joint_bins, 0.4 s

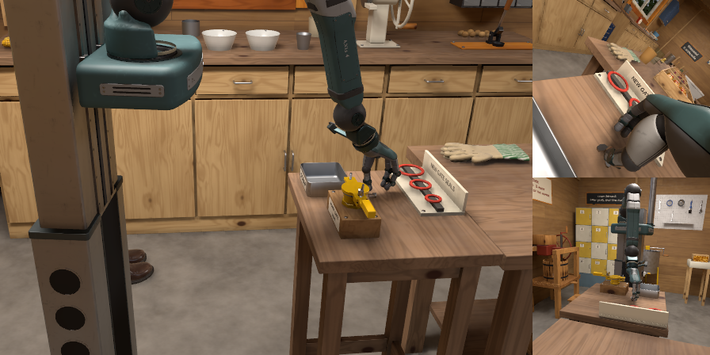R joints -25 75 90 -22 0, 580 259 33, 0 0 -100, 91 42 0, 31, tips 15 23 124, 21 69 126, 4 69 125. Torso joints 857. Base. Camera 309 -1074 667, -1 91 -42, 100 2 3

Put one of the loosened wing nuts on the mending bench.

129 115 148 121 127 78 128 129 128 128 128 128 128 128 128 128 128 128 128
